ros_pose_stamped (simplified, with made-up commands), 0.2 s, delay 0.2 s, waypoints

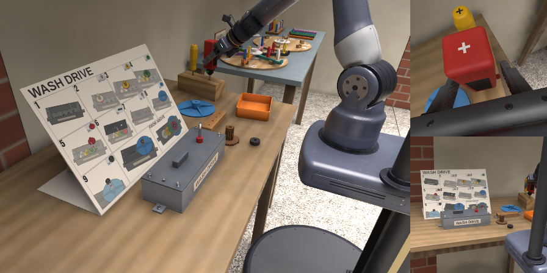R 588 -219 156, 69 -13 -71, -18 -98 0, 68. Base. Camera 154 855 493, 33 -79 -51, -91 -41 4
pose: {position: {x: 0.5878, y: -0.2192, z: 0.1557}, orientation: {x: 0.921, y: -0.084, z: 0.379, w: 0.036}}
gripper: {position: 0.0680}
base: {forward: 0.0000, left: 0.0000, turn_left: 0.000}

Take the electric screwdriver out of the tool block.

pose: {position: {x: 0.5891, y: -0.2190, z: 0.1702}, orientation: {x: 0.946, y: -0.089, z: 0.310, w: 0.030}}
